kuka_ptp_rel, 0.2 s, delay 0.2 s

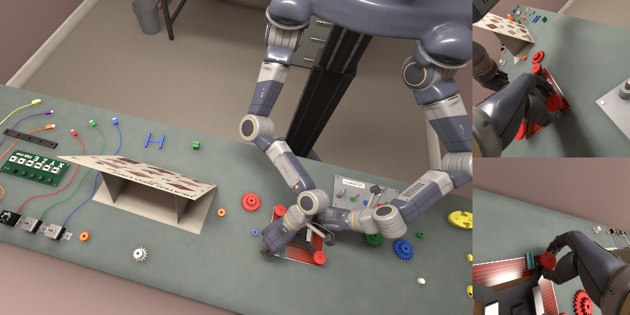R joints -4 49 -50 58 -1 -85 78, 610 -38 46, 0 1 -100, 84 -54 0, 35, tips 15 21 124, 24 71 125, 6 71 125, -10 41 56, -22 41 51. L joints 43 63 -92 78 97 -63 -66, 473 101 45, 1 0 -100, 4 100 1, 35, tips 16 -21 124, 24 -71 125, 6 -71 125, -10 -42 56, -22 -41 51. Torso joints 622. Base. Camera 789 -143 921, -45 -12 -88, -32 95 3

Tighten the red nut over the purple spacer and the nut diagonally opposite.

R: PTP_REL {A1 -0.22, A2 0.03, A3 0.07, A4 -0.14, A5 -0.13, A6 -0.31, A7 0.92}
R: GRIP(20.5)
L: PTP_REL {A1 -0.20, A2 0.05, A3 0.12, A4 -0.05, A5 -0.02, A6 -0.39, A7 -0.60}
L: GRIP(20.6)
